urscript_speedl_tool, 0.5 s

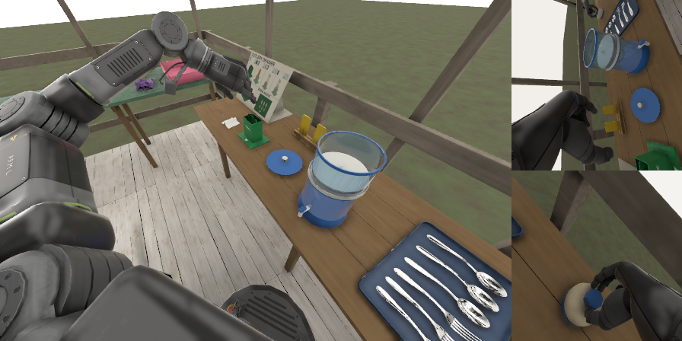R 799 509 -126, 0 100 0, 66 0 75, 36, tips 15 21 124, 24 72 125, 6 73 126, -10 40 66, -21 39 60. L -49 243 518, 27 80 54, -90 0 44, 45, tips 15 -6 125, 15 -87 126, 6 -44 74, -10 -41 65, -22 -39 60. Base. Head 24 45. Camera 575, -2 75 67, 100 3 0

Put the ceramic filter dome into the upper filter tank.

speedl(in_tool([0.000, 0.000, 0.000, 0.00, 0.00, 0.00]), a=5) # right
rq_move(219) # right
set_thumb([0.004, 0.026, -0.009]) # right
set_index([-0.003, -0.009, -0.003]) # right
set_middle([0.000, -0.008, -0.005]) # right
set_ring([0.000, 0.000, -0.007]) # right
set_little([0.001, 0.001, -0.007]) # right
speedl(in_tool([0.000, 0.001, 0.000, 0.00, 0.00, 0.00]), a=5) # left
rq_move(137) # left
set_thumb([0.000, 0.000, 0.000]) # left
set_index([0.000, 0.000, 0.000]) # left
set_middle([0.000, 0.000, 0.000]) # left
set_ring([0.000, 0.000, 0.000]) # left
set_little([0.000, 0.000, 0.000]) # left
set_base([0.000, 0.000, 0.000])
set_head([0.00, 0.00])
